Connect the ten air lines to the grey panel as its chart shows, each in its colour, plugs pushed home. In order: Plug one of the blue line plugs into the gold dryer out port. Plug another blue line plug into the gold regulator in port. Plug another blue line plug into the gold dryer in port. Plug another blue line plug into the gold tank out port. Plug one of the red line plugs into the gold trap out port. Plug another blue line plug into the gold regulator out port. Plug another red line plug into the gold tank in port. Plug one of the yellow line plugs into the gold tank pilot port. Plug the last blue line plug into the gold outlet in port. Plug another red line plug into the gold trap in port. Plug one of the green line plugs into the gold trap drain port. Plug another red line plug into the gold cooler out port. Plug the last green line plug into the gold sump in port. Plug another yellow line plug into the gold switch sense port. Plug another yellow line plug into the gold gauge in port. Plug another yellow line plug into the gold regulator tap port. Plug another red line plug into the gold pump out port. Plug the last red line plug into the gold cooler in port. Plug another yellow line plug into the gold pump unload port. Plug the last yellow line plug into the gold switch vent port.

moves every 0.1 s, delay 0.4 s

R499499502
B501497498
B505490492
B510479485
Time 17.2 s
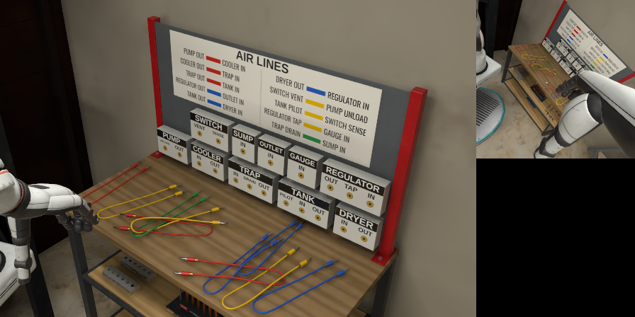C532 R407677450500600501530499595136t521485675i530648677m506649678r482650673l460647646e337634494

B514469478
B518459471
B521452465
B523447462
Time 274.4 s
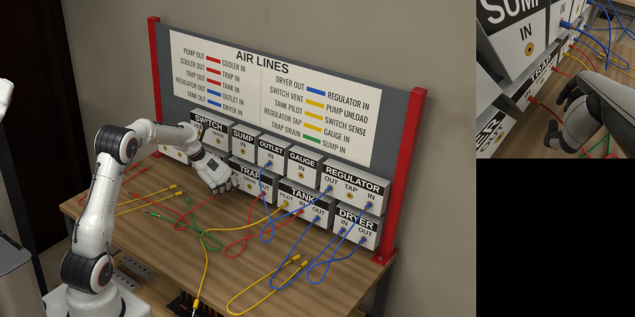C532 R484788665496589545584527454023t523536655i524597656m509562605r486557594l470555585e418682562

R489496495510489505500
R489497496511490502500
R489497496511491500500
R489498496510492499500
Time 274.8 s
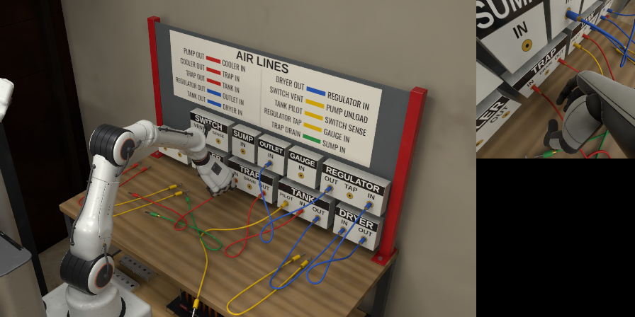C532 R478786663476580554586543475023t523536655i524597656m509562605r486557594l470555585e418676552

R488499497509493497500
R488500497509495495500
R487500498508495493500
R487501498506496492500
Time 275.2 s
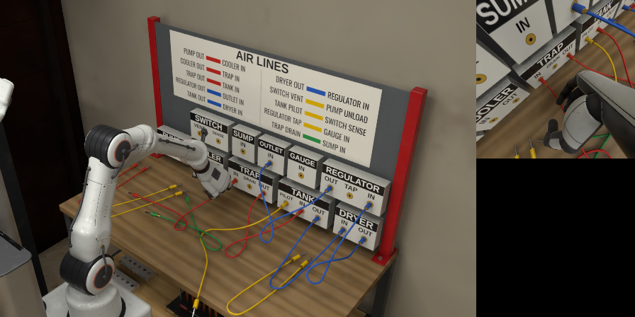C532 R473784662465571562588548494023t523536655i524597656m509562605r486557594l470555585e417673545

R487501499505497491500
R486501500504497490500
R489500501502497492500
R492500501501498494500
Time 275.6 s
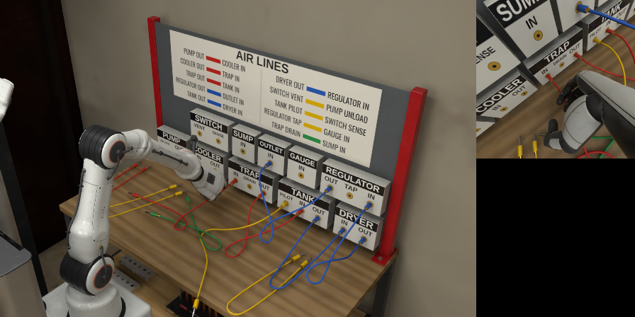C532 R467784662466566567591540507023t523536655i524597656m509562605r486557594l470555585e414672541

R494502499500500495500
R493502499499500495500
R492500501499499494500
R489502502498499491500
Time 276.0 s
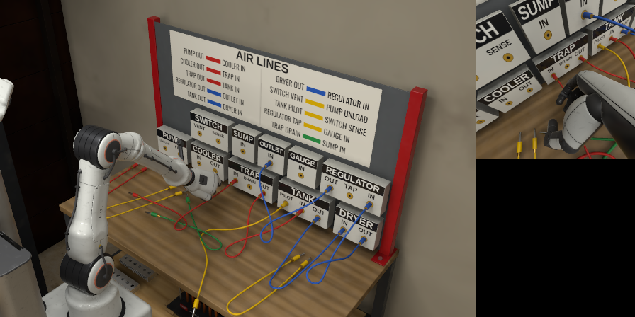C532 R463785662471567568595527513023t523536655i524597656m509562605r486557594l470555585e411671540

R486505503496499488500
R484507504494499487500
R482511505493498488500
R479521507492497492500
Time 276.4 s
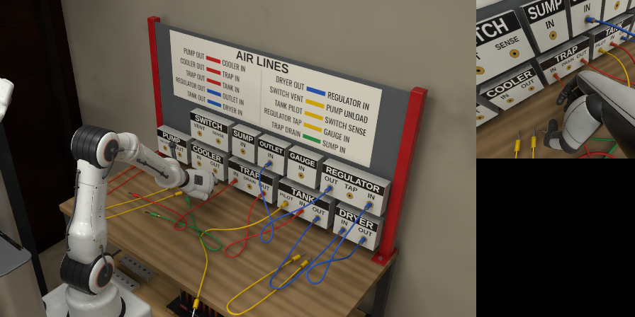C532 R461786663476569568597520514023t523536655i524597656m509562605r486557594l470555585e410670540

R481527508493497496500
R487528506495497499500
R494521503497498500500
R498510500
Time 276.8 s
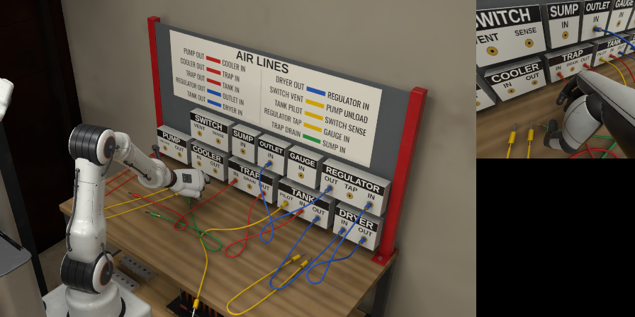C532 R453791664489579560599501516023t523536655i524597656m509562605r486557594l470555585e407671543

R500501499
hold
hold
hold
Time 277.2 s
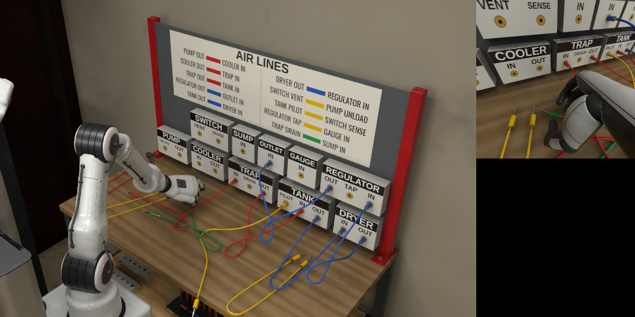C532 R449802666489584553598500519023t523536655i524597656m509562605r486557594l470555585e407675553

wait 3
R507505501t501508500i500495500
R512512502499499500500
R511517502i501495500
R506516501501499500500t500501500i501495500
R502515499i501495500
